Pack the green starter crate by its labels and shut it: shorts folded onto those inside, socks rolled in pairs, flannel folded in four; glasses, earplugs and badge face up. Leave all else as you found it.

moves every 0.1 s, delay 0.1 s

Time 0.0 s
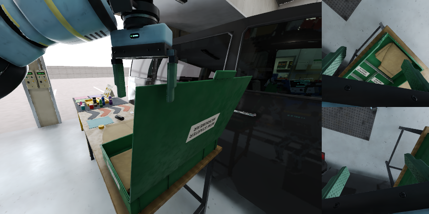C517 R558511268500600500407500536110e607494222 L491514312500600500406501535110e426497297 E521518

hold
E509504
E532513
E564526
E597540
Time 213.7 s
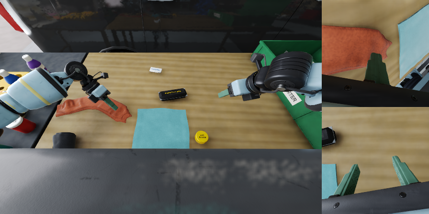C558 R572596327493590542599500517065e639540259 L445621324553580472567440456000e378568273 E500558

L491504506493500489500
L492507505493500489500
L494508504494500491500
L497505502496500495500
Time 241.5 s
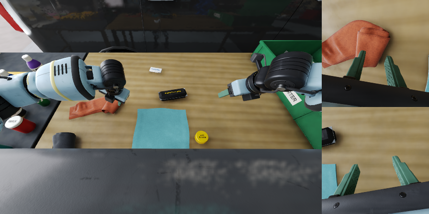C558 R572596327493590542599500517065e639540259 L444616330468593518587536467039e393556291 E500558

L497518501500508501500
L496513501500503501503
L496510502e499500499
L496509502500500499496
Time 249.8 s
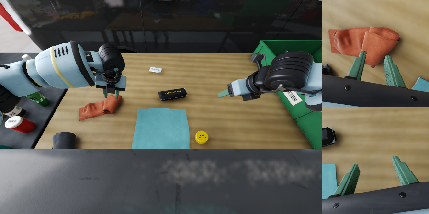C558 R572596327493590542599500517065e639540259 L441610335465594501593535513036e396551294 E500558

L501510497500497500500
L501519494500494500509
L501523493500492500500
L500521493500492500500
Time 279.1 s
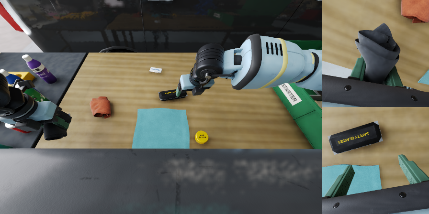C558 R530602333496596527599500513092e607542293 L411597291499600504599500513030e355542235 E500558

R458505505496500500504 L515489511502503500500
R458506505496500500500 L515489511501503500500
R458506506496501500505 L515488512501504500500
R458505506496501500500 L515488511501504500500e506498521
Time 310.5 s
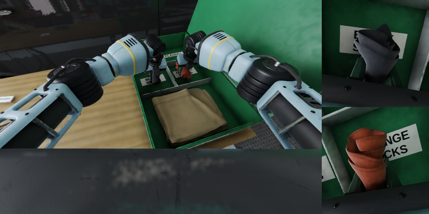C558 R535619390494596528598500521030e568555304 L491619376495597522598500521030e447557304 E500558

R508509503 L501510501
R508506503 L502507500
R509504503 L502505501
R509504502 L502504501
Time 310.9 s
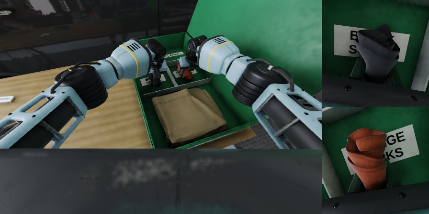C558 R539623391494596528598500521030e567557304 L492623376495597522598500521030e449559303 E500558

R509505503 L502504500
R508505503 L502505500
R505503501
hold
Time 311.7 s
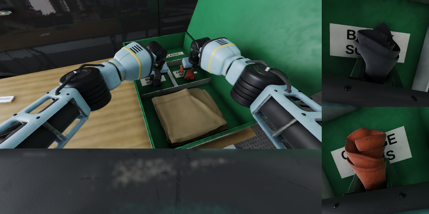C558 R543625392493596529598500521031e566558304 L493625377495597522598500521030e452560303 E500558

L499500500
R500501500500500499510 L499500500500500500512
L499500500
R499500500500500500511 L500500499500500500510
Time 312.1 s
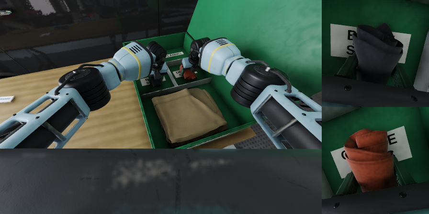C558 R542625392494596529598500521062e566558303 L492626377495597522598500521059e451560303 E500558

L499500499
R499500500500500500510 L499500500500500500509
L499500500
R499500500500500500511 L499500500500500500510
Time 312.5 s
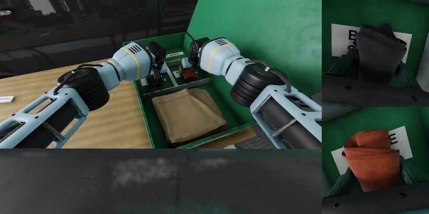C558 R542625392494596529598500521083e566558303 L492626376495597522598500521078e450560303 E500558

hold
L499500500
hold
L499500500
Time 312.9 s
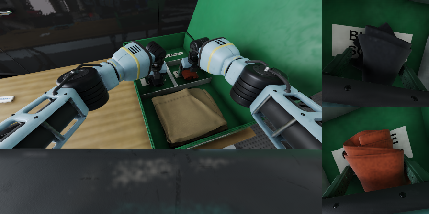C558 R542625392494596529598499521094e565558303 L491626376495597522598500521088e450560303 E500558

hold
R499501499
hold
hold
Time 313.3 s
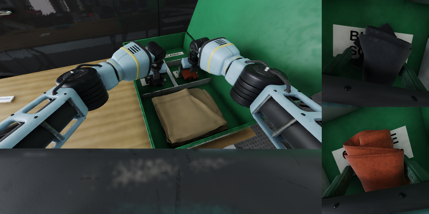C558 R542625392494596529598499521094e566558303 L491626376495597522598500521088e449560303 E500558

hold
R500500500
R500500500500500501508 L500500500500500500511
R501499501 L501498500
R502498501500500500512 L502497500500500500514
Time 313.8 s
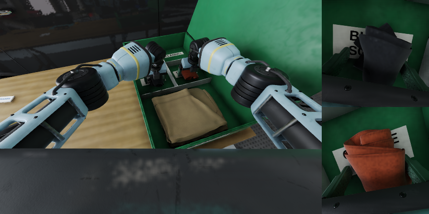C558 R542625392494596529598500521102e566558303 L491626376495597522598500521099e449560303 E500558

R502496501 L503496501
R502495500 L503495501
R502490500 L502489500
R502483499 L501482498
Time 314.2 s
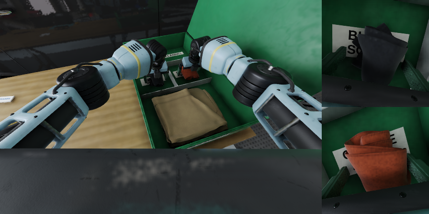C558 R543623392494596529598500521110e567557303 L492623376495597522598500521110e450559303 E500558

R500478498 L500478497
R501477498 L500478497
R500477498 L501478497
R500478498499500500489 L501478497500500500489
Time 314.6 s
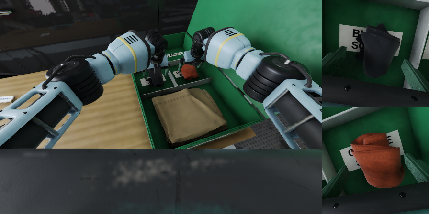C558 R543614392494595529598500521110e573553304 L493614375495597522598500521110e447555304 E500558

R496474498 L498474495500501500500
R490469498500500500485 L494469493501502500480
R486466499 L490467491501503500500
R485467499500500500489 L490467490501503500489
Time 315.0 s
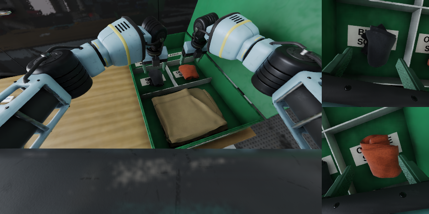C558 R540601391494596529598500521088e575547304 L491601373496597524598500519088e441550305 E500558

R485466499 L491466491501503500500
R486466498 L491467491501503501500
R491477498 L493477493501502501500
R496491499 L498491497500501500500
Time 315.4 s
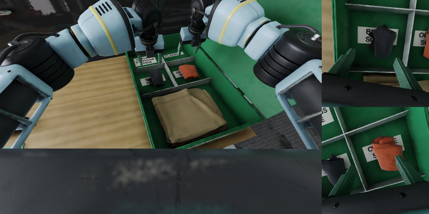C558 R534587390494596529598499521077e572539305 L487587369496596526599500515077e432543306 E500558

L500500500
hold
L500500500
R500500500
hold
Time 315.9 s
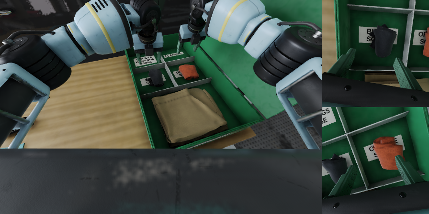C558 R534586390494596529598500521077e571538305 L487586368496597526599500514077e430542306 E500558

B499501500
B499504501
B498507502
B498509503
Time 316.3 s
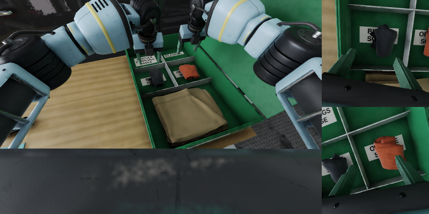C558 R534586390494596529598500521077e571538305 L487586368496597526599500514077e431542306 E500558

B497511504
B496513505
B495515505
B495518505
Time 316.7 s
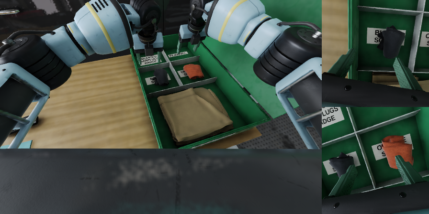C558 R534586390494596529598500521077e572538305 L487586368496597526599500514077e431542306 E500558

B494520506
B493522508
B493524508
B492526508
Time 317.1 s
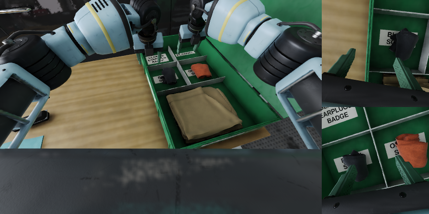C558 R534586390494596529598500521077e573538305 L487586368496597526599500514077e432542306 E500558

B492528509
B491529510
B491530510
B490532511
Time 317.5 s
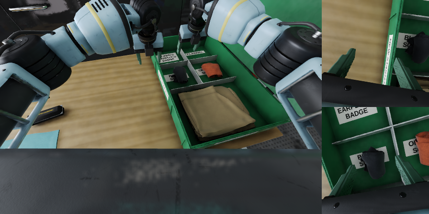C558 R534586390494596529598500521077e573538305 L487586368496597526599500514077e433542306 E500558

B490534511
B489535511
B489536512
B489537512
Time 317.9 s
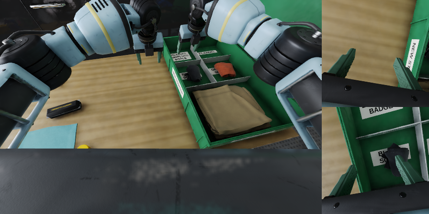C558 R534586390494596529598499521077e574538305 L487586368496597526599500514077e433542306 E500558

B489538512
B488538513
B488538513
B488539513
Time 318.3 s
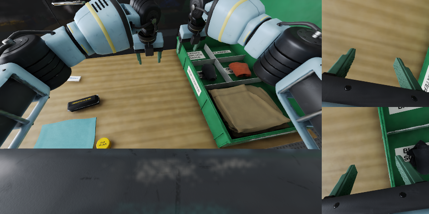C558 R534586390494596529598500521077e574538305 L487586368496597526599500514077e433542307 E500558

B488540513
B488540513
B488539513
R500500500 B488539513
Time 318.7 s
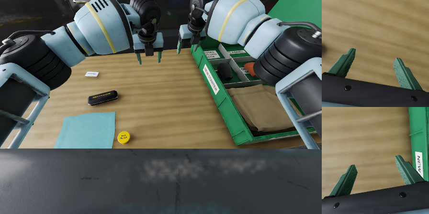C558 R534586390494596529598499521077e574538305 L487586368496597526599500514077e433542307 E500558

B488539513
B488539512
B489538512
B489537512
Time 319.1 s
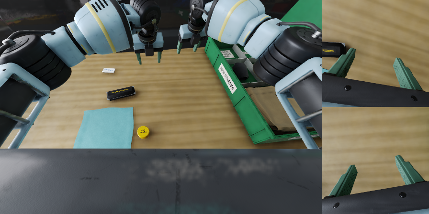C558 R534586390494596529598499521077e574538305 L487586368496597526599500514077e433542307 E500558

B489536512
B489536512
B490535512
B490533511
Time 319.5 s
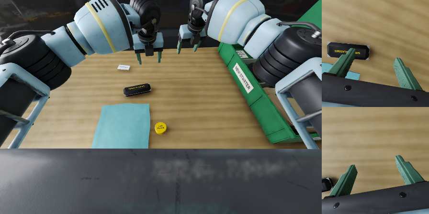C558 R534586390494596529598500521077e573538305 L487586368496597526599500514077e433542307 E500558

B490531510
B491530510
B492528509
B492526509
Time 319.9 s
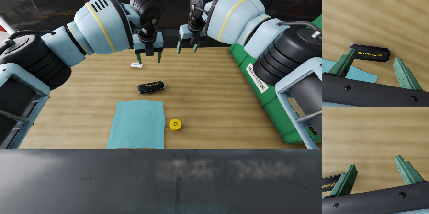C558 R534586390494596529598499521077e573538305 L487586368496597526599500514077e432542307 E500558

B492525508
B493523507
B494521507
B495519506
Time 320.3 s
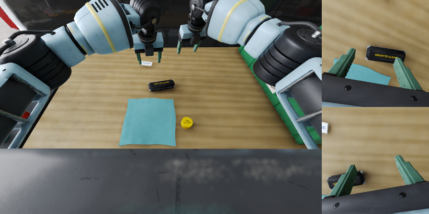C558 R534586390494596529598499521077e573538305 L487586368496597526599500514077e432542306 E500558

B495517505
B496514505
B496512504
B497510503
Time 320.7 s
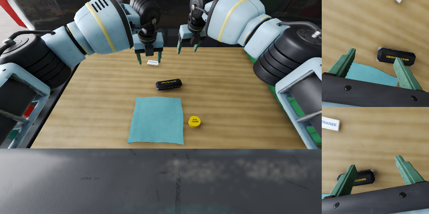C558 R534586390494596529598499521077e572538305 L487586368496597526599500514077e432542306 E500558

B498507502
B499505502
hold
hold
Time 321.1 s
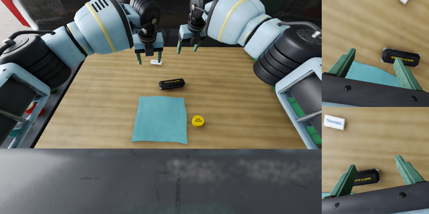C558 R534586390494596529598499521077e571538305 L487586368496597526599500514077e431542306 E500558

hold
R499502490500495500500 L499502493500507500500
R496504480500489500497 L498504486500514500497
R496504476500488500500 L497505484500516500500
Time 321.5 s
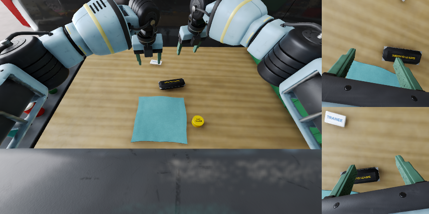C558 R533587387493596529596499526077e574538305 L487587366498597526600500507076e429543305 E500558

R496504475499488500500 L498504484500516500500
R496505476499487500500 L498504484499516500500
R496505476499487500497 L498505484499517500497
R496504476499488499500 L498505484499517500500
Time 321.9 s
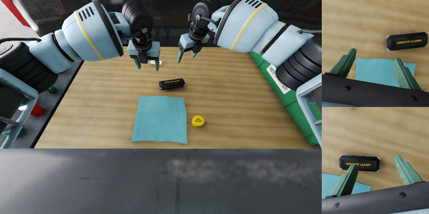C558 R531589376488596526590499544071e586540303 L486589359504597525598500482071e421545304 E500558

R496505476499488499500 L497505483500516500500
R497505476499488500500 L497504483500516500500
R497504477499487500497 L498504484499516500497
R496504477499487500500 L498505484499516500500
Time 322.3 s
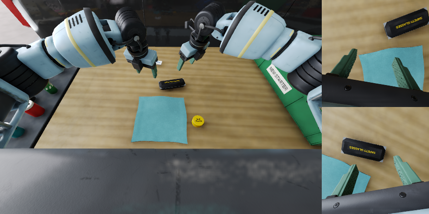C558 R530591366484596523580499560068e594542300 L485591352510597524591500458068e414547302 E500558

R496505476499488500500 L497505484500516500500
R496505475499488500500 L497505483500516500500
R496505476499488500497 L498504483500516500497
R496505476499488500500 L498505483499516500500
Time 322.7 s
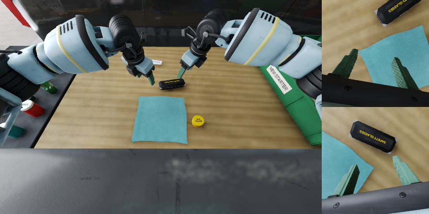C558 R528593355481596519567499574065e599544298 L484593344516597520578501437065e408549300 E500558

R497504477500488500500 L498505484499516500500
R497504477500488499500 L497505484500516500500
R496505476499487499496 L497504483500516500497
R496505475499487500500 L497504483499516500500
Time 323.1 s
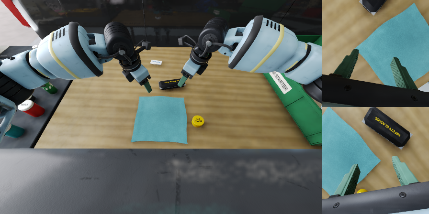C558 R527595345478596515552498586061e603545295 L483595337520597516560501420062e403550298 E500558

R497505476499488500500 L497505483499516500500
R497505476499488500500 L497505483500516500500
R497505476499488499500e506499497 L497505483500516500497
R497504476499488499500 L497505483499516501500
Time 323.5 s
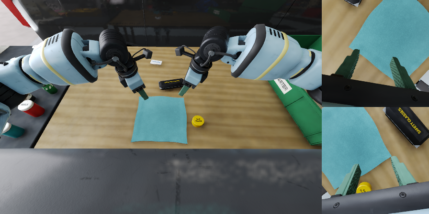C558 R525597334476597510535499594061e607547293 L481597330523597510539501408059e399552295 E500558

R496504476499487500496 L497505483499517501500
R497505476499487500500 L497504484500516500500
R497505476500488500500 L497504483500516500496e492500495
R497505475500488500500 L497505483500516500500e494499496
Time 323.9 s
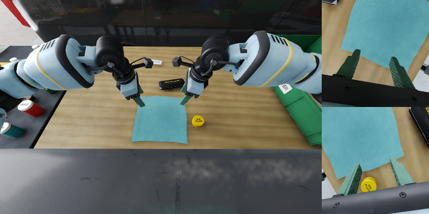C558 R524599323476597504516500599057e609547292 L480599322524597504514500401055e396553293 E500558

R497504477499489500500 L497504485499515500500
R498503486499493499500 L498503490499509500500
L499501497500503500500
hold
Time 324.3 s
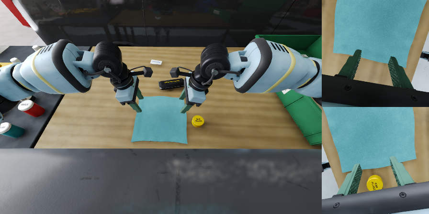C558 R523601315476597501503500600057e610548291 L479600317524597499497500400055e394553292 E500558

hold
R499514499500500500497 L500514500
R498529498500501500500 L499529500
R498535498 L499535500500501500500
